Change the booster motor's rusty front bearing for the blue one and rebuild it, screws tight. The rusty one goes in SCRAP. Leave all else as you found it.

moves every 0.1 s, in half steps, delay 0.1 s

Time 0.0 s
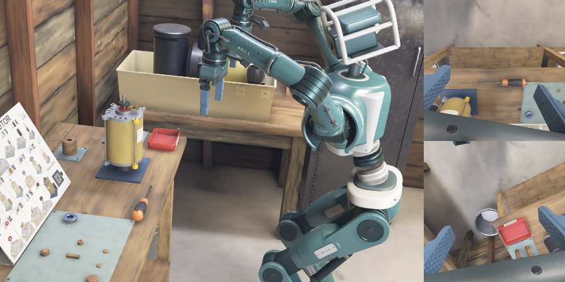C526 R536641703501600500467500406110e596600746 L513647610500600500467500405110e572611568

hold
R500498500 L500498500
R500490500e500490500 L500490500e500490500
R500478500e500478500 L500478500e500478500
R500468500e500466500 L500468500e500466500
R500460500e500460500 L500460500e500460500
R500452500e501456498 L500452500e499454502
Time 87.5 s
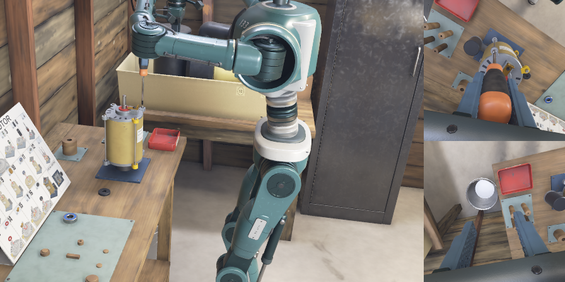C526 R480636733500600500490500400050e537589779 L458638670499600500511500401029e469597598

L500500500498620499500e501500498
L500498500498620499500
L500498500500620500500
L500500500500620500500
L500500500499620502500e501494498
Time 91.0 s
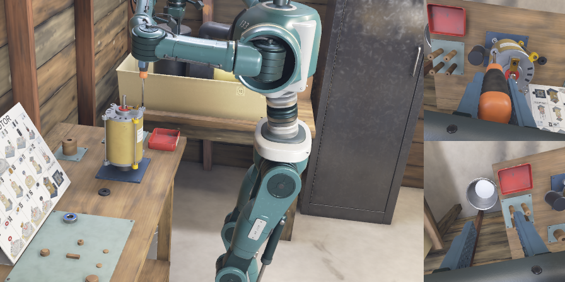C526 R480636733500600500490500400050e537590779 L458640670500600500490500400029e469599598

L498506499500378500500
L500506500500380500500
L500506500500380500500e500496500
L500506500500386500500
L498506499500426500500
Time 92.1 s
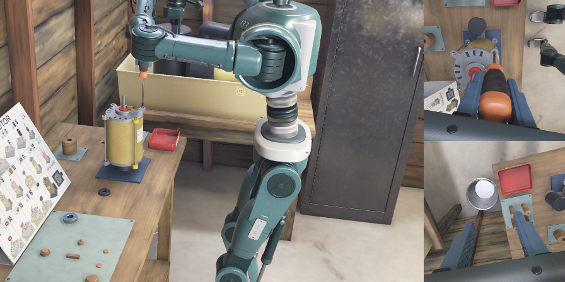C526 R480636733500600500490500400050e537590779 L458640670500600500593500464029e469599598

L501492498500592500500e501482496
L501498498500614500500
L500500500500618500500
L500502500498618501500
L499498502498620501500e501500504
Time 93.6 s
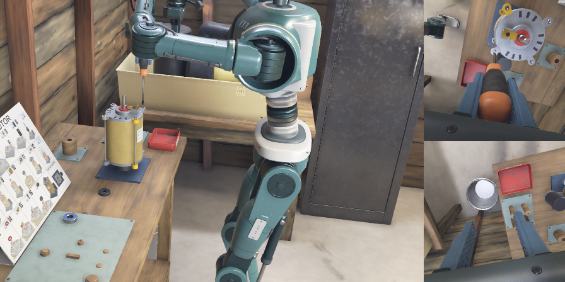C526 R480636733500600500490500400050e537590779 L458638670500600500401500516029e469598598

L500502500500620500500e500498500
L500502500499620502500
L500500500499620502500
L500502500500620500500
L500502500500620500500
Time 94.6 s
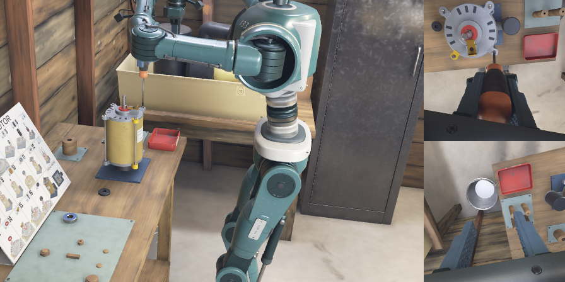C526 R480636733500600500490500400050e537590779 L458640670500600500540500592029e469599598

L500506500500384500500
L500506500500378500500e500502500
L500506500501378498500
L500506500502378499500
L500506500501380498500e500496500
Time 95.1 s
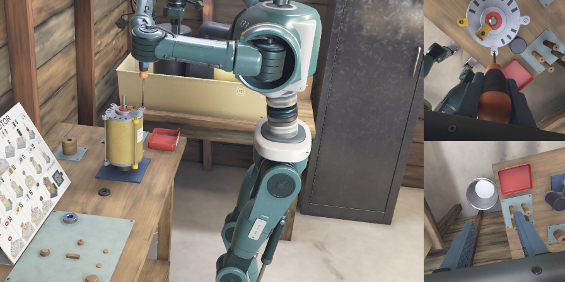C526 R480636733500600500490500400050e537590779 L458640670500600500448500586029e469600598

L500506500500378500500
L500506500500378500500
L500506500502378501500
L500506500502378499500
L500506500502378499500
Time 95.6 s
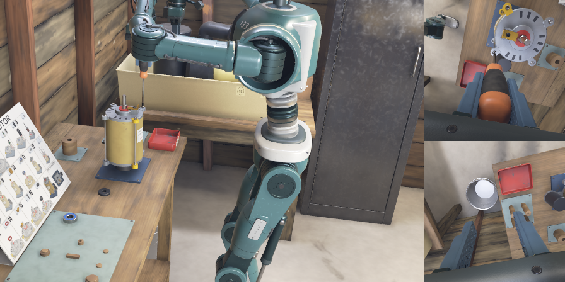C526 R480636733500600500490500400050e537590779 L458640670500600500400500495029e469599597

L499506502501378498500e500498500
L499506502500378500500
L499506502500380500500
L498506499502378501500
L498506499502378501500e500500494
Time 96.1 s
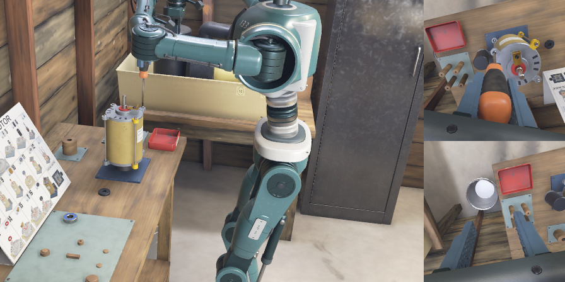C526 R480636733500600500490500400050e537590779 L458640670500600500459500409029e469599598

L498506499502378501500
L500506500500378500500
L500506500500378500500e501498498
L500506500500378500500
L498506499500386500500
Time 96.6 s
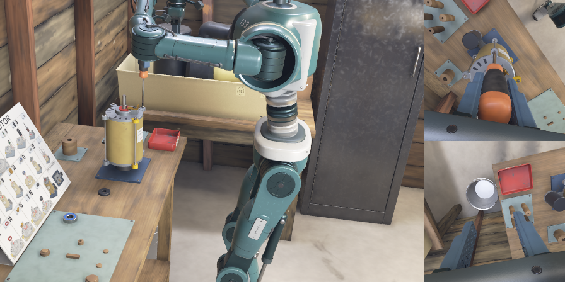C526 R480636733500600500490500400050e537589779 L458640670500600500561500421029e469598597

L498506499500426500500
L500506500500470500500
hold
hold
L498496499
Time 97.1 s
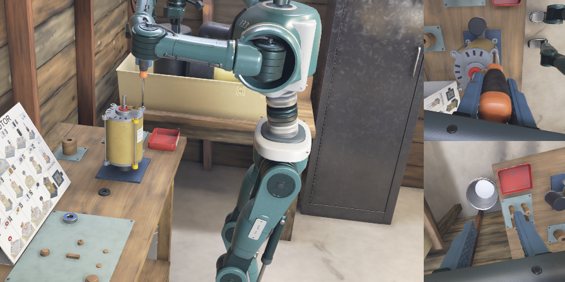C526 R480636733500600500490500400050e537590779 L458640670500600500593500464029e469598598

L498486499500508500500
L500484500500548500500
L502492501500592500500e501496498
L500500500498614499500e501500498
L500500500498618501500
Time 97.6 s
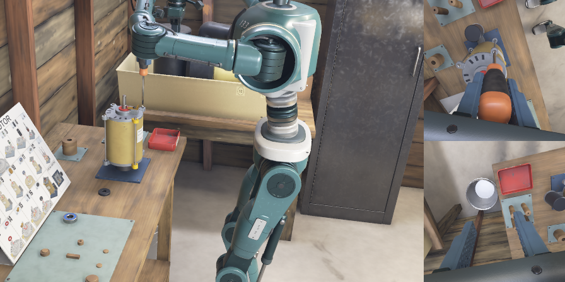C526 R480636733500600500490500400050e537590779 L458638670500600500569500428029e469598598

L500500500500618500500
L500500500500618500500e500498500
L500500500500620500500
L500498500499620502500
L500500500498620501500
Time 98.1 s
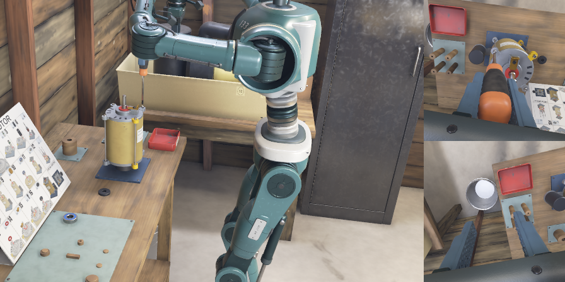C526 R480636733500600500490500400050e537590779 L458638670500600500468500405029e469598598

L500500500498620499500
L500500500498620499500e501496498
L500498500500620500500
L500498500500618500500
L500500500500618500500
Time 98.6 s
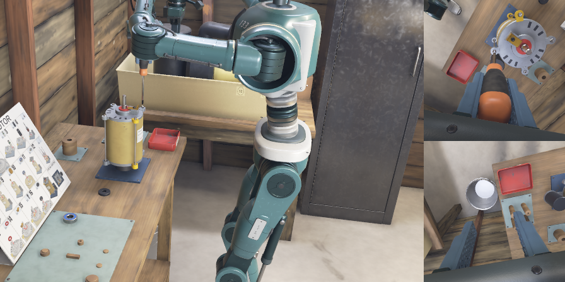C526 R480636733500600500490500400050e537590779 L458638670500600500401500484029e469598598

L500500500499620502500
L500500500499620502500e500496500
L500502500498620501500e502478494
L500502500498620499500e502478494
L500502500500618500500
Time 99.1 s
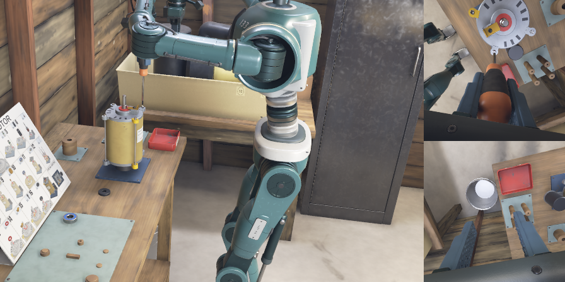C526 R480636733500600500490500400050e537589779 L458638670500600499440500580029e469597598

L500502500500620500500
L500502500500620500500e500502500
L500502500500612500500
L500508500500570500500
L500514500500520500500
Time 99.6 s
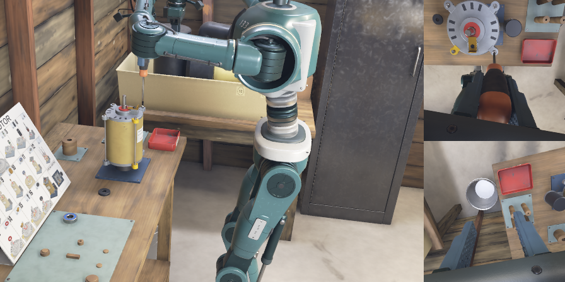C526 R480636733500600500490500400050e537590779 L458639670500600500537500593029e469597597

L500510500500460500500
L500506500500414500500
L500506500500392500500e500498500
L500506500500386500500
L500506500500384500500
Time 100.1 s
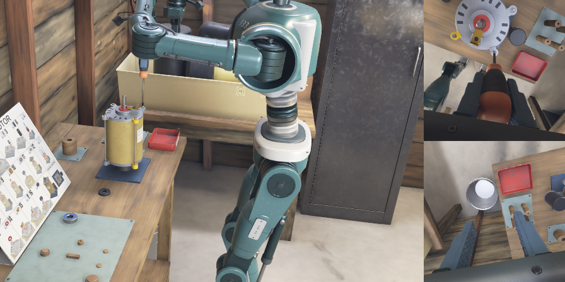C526 R480636733500600500490500400050e537589779 L458640670500600500483500598029e469598597

L500506500501384498500e500498500
L500506500502384499500
L500506500502386501500
L500506500500386500500
L499506502501384498500e501496498
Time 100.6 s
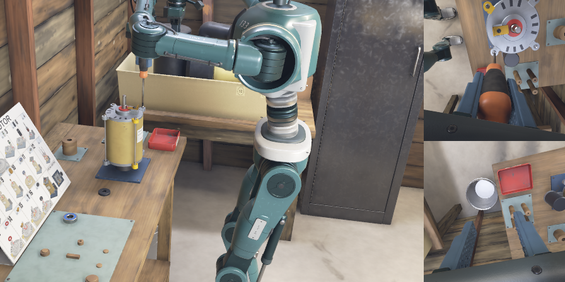C526 R480636733500600500490500400050e537590779 L458640670500600500407500536029e469597597

L500506500501384498500
L500506500502386501500
L500506500500386500500
L500506500501386498500e500496500
L500506500502384499500
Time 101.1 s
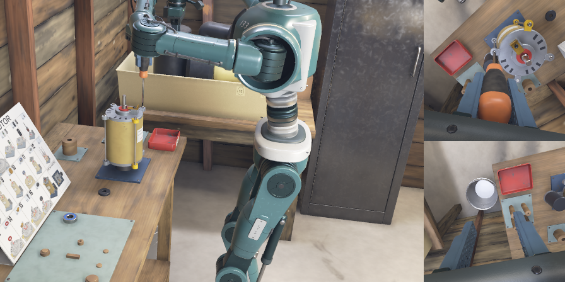C526 R480636733500600500490500400050e537590779 L458640670500600500421500438029e469596597

L500506500502384501500
L500506500500384500500
L500506500501386498500e501496498
L498506499501386498500
L500506500500384500500
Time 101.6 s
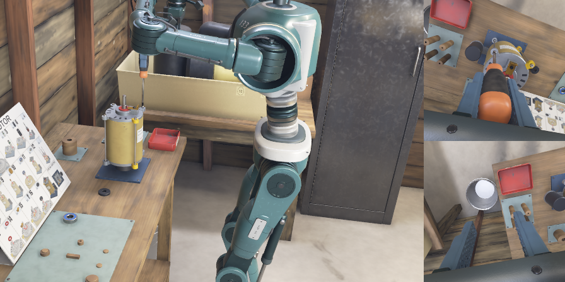C526 R480636733500600500490500400050e537590779 L458640670500600500512500401029e469595597

L500506500500384500500e501494496
L500506500500392500500
L500506500500430500500
hold
L500506500500494500500
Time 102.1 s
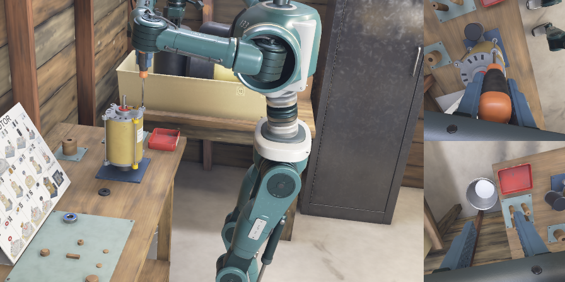C526 R480636733500600500490500400050e537590779 L458640670500600500580500441029e469593597

hold
hold
L500496500
L500486500500508500500
L500476500500546500500
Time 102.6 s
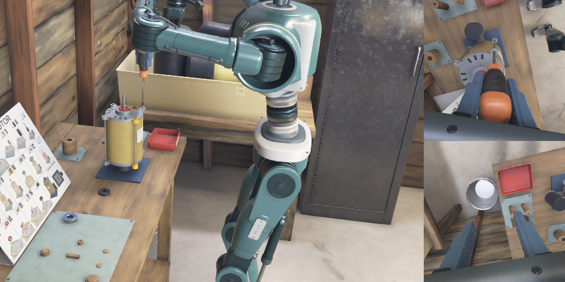C526 R480636733500600500490500400050e537590779 L458639670500600500581500441029e469593597

L501472498500590500500
L500472500500612500500e502490501
L496474499498616499500e502490501
L491474502498616499500e502492507
L487476503500618500500e502494509
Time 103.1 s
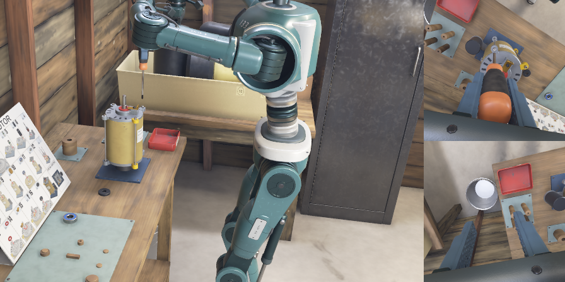C526 R480635733500600500490500400050e537589779 L457632670500600500509500400029e470591597

L478482504500618500500e502500509
L470488504499616502500e501500511
L463496504499618502500e500504515
L459500505499618502500e501502517
L459500507498616499500e504498522
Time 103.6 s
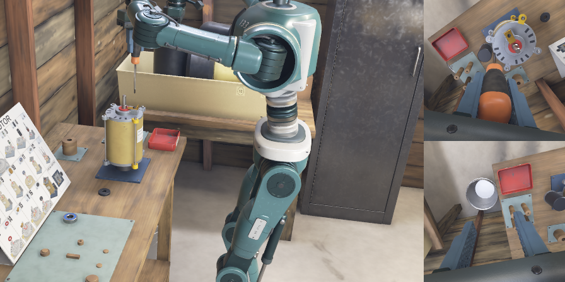C526 R480636733500600500490500400050e537589779 L450629671500600500417500444029e470591600

L455498506498618501500
L457498506499618502500
L457500506500618500500
L461502506500618500500
L467504505499618502500e505498518
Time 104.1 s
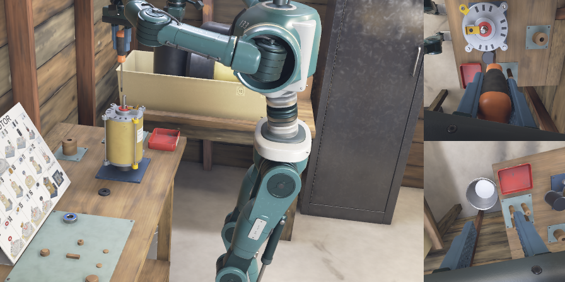C526 R480636733500600500490500400050e537590779 L438629672501600500411501546029e471591607

L474508503499618502500e504496514
L481512503499618502500e503500511
L489514503500618500500e503506505
L496514501500618500500e498508499
L498514499500616500500e497508495
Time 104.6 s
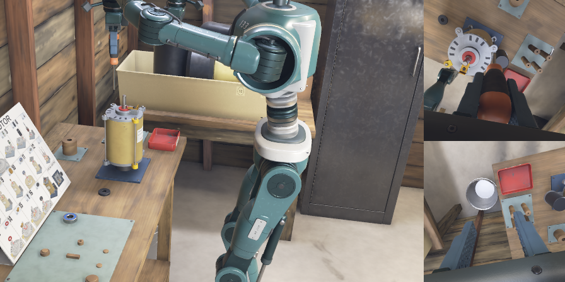C526 R480636733500600500490500400050e537590779 L433632673500600499497501600029e472591611

L498514499500610500500
L500510500500572500500
hold
hold
L500498500500500500500
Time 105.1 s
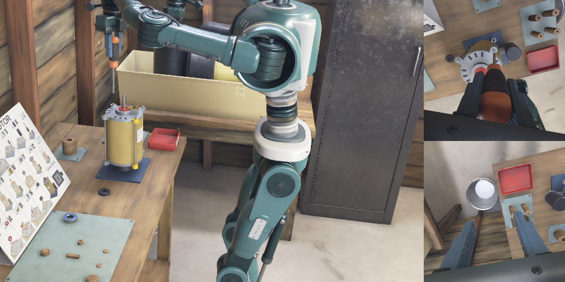C526 R480636733500600500490500400050e537589779 L433635673500600500557500582029e471593610

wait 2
L501514498
L499528496
L499528496
L501520498
L500516500
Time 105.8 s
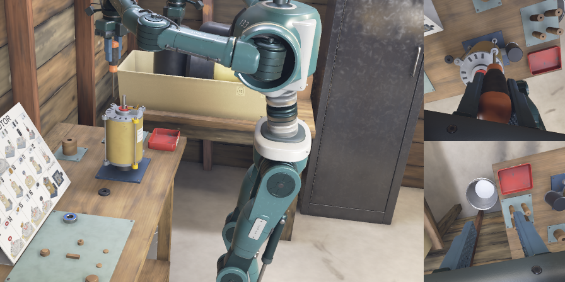C526 R480636733500600500490500400050e537589779 L433639672500600500557500582029e471596609

L500514500500492500500
L500510500500452500500
L500506500500406500500e501500498
L500506500501382498500
L498504499501378498500
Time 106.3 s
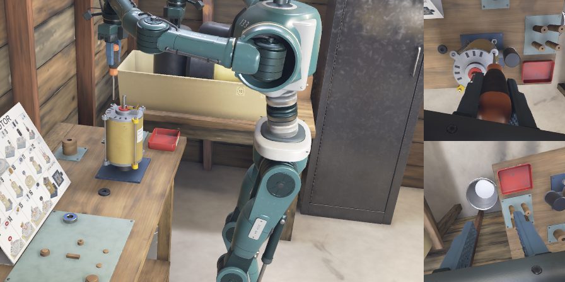C526 R480636733500600500490500400050e537589779 L433641673500600500526500596029e470597609

L500504500501378498500
L500504500500378500500e501500498
L500504500500378500500
L500504500502378499500
L500504500502378499500e499502496
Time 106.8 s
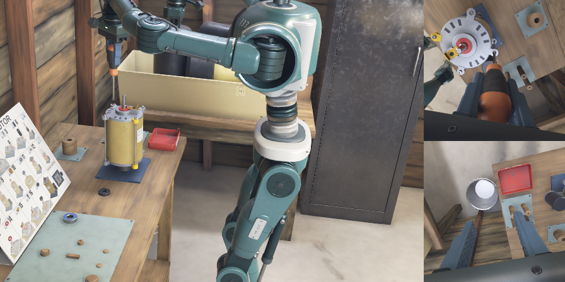C526 R480636733500600500490500400050e537589779 L433641672500600500426500567029e470597609

L500504500501376498500
L500504500501376498500
L500504500500378500500e501500496
L500504500502378501500
L498504499502376499500
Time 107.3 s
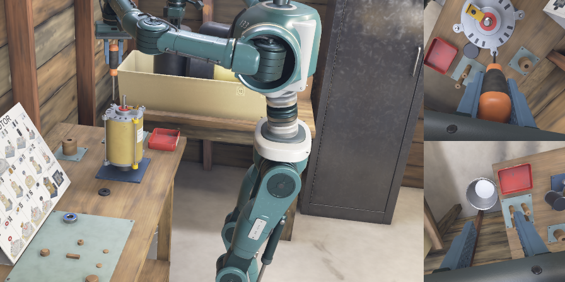C526 R480636733500600500490500400050e537590779 L433641672500600500407500463029e470597608

L498504499501378498500
L500504500500378500500e500500500
L500504500500378500500
L498504499500378500500
L498504499500376500500e499504502
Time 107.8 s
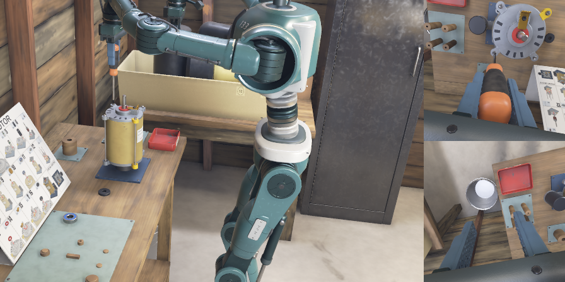C526 R480636733500600500490500400050e537590779 L433641672500600500491500400029e470598608

L498504499500378500500
L498504499500378500500e501498498
L498504499500378500500
L500504500500376500500
L500504500500386500500
